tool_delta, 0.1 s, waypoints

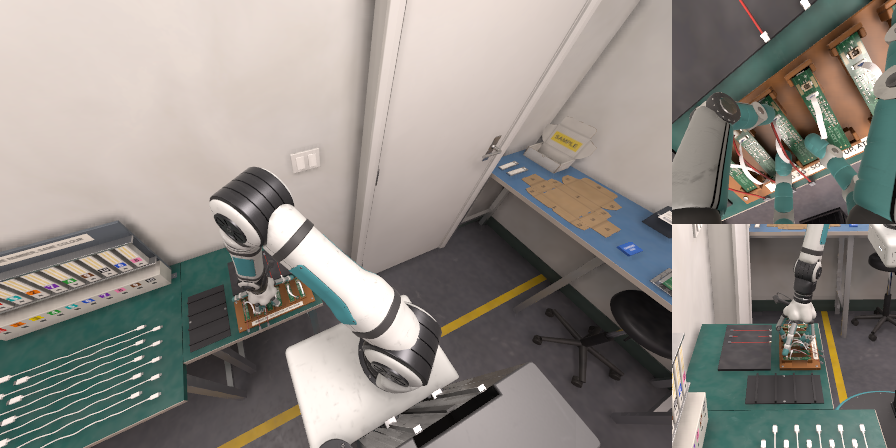R -271 896 360, -7 99 13, 40 14 -91, 43, tips 0 -28 145, 113 -37 129, 18 24 146, -18 24 146, -113 -36 129. Base. Camera 1731, 0 77 63, 100 0 0

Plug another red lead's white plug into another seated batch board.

R502506511495501500510t500485506i500500500m500500500r500500500l500500500 B500499500
